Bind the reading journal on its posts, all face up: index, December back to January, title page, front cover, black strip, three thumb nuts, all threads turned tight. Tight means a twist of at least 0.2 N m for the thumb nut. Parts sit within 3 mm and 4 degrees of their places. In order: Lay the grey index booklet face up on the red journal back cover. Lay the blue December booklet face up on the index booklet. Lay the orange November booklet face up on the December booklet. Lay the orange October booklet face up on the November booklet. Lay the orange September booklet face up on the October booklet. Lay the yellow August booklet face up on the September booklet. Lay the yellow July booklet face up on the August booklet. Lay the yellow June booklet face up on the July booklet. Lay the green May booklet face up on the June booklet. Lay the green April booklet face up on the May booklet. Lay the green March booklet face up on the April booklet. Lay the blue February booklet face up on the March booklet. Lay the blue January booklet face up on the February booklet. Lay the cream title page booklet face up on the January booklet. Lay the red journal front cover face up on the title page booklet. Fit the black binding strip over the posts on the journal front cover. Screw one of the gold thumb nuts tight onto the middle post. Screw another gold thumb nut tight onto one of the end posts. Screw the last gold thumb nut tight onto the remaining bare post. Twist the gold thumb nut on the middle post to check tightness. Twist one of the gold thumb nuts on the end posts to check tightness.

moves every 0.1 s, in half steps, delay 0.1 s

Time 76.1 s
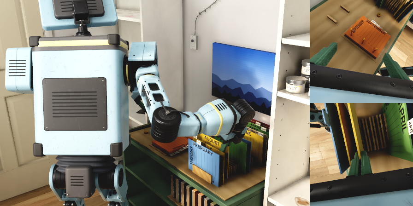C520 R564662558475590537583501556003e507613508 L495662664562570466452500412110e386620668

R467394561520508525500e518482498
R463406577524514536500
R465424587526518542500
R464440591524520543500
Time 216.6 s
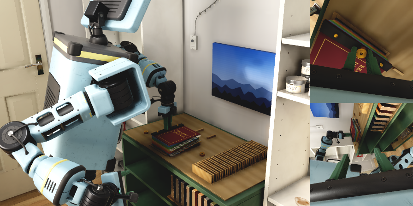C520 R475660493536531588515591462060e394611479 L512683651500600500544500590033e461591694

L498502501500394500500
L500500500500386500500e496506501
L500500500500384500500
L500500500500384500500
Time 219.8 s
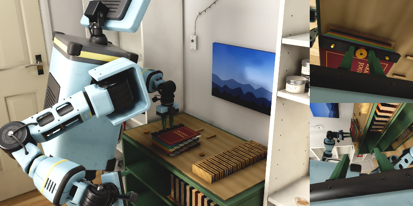C520 R475660493536531588515591462060e394611479 L512684652500600500585500552026e453608696

L500500500500608500500
L500500500500612500500
L500498500500612500500e509482501
L499498498500614500500
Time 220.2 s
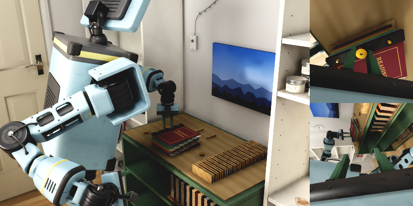C520 R475660493536531588515591462060e394611479 L512684652500600500597500476025e454605696

L499498498500614500500
L499498498500614500500e506482500
L500498500500612500500
L498498501500612500500
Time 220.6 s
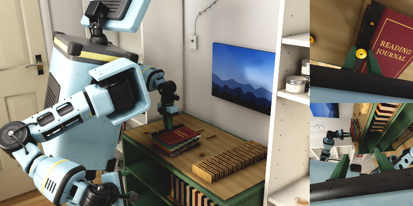C520 R475660493536531588515591462060e394611479 L512684651500600500536500407025e456602696

L498498501500614500500
L498498501500614500500e506482500
L498498501500612500500
L498498501500614500500
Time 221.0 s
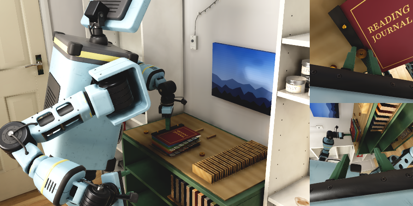C520 R475660493536531588515591462060e394611479 L512684651500600500454500411025e457599696

L498498501500614500500
L499498503500612500500e506484498
L501498502500610500500
L501498502500610500500
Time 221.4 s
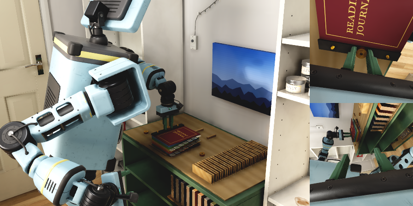C520 R475660493536531588515591462060e394611479 L512684651500600500406500465025e458597695

L501498502500614500500
L501498502500612500500e506484498
L501498502500614500500
L501498502500612500500
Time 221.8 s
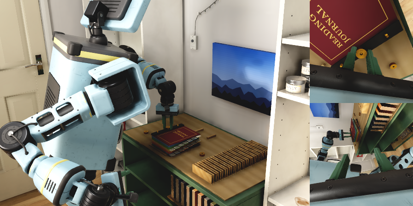C520 R475660493536531588515591462060e394611479 L511684651500600500412500547025e459594695

L503498501500612500500
L503498501500612500500e508484498
L503498501500612500500
L503498501501612497500
